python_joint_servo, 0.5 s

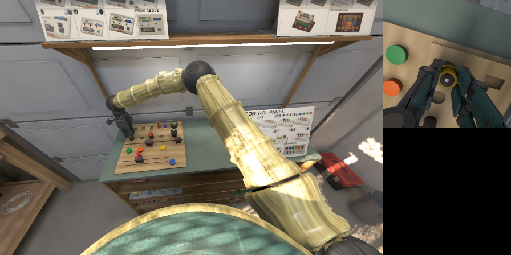R joints 105 -8 59 71 -62 -65 -19, 762 284 913, 0 1 -100, 100 -6 0, 26. Torso joints 665. Base. Head -10 44. Camera 131 -14 1517, 71 -12 -69, -17 -98 0
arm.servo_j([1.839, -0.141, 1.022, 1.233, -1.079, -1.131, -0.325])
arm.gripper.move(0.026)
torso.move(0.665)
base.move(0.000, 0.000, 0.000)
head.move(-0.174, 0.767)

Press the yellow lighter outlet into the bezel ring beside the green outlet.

arm.servo_j([1.903, -0.061, 1.056, 1.315, -1.071, -1.167, -0.328])
arm.gripper.move(0.015)
